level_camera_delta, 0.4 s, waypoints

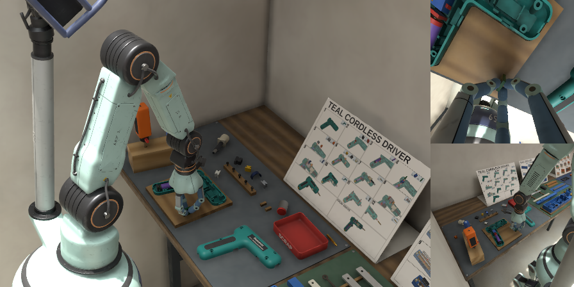R -83 1222 1331, 0 100 1, 51 1 -86, 6, tips 0 -12 147, 9 6 146, -9 6 147. Base. Camera 1263, 0 59 80, 100 0 0

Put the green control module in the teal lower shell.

R501482506500487500494t500506498i498495498m502495498 B500500500
